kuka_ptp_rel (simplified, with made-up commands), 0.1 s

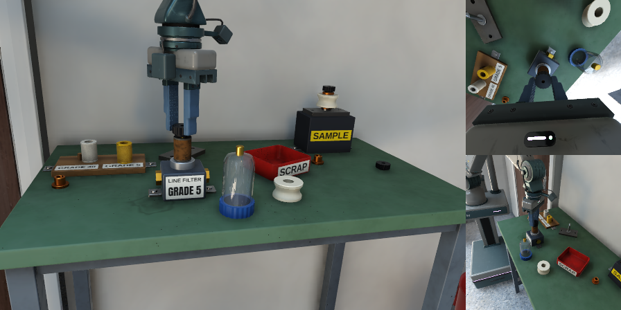R joints -39 40 -17 74 11 68 158, 590 291 122, 0 -1 -100, 69 -72 1, 32. Torso joints 473. Camera 605 -289 266, 12 94 -32, 99 -11 5

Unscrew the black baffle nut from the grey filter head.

PTP_REL {A1 1.56, A2 -0.42, A3 2.73, A4 0.22, A5 -1.97, A6 -0.47, A7 -11.05}
GRIP(0.2)
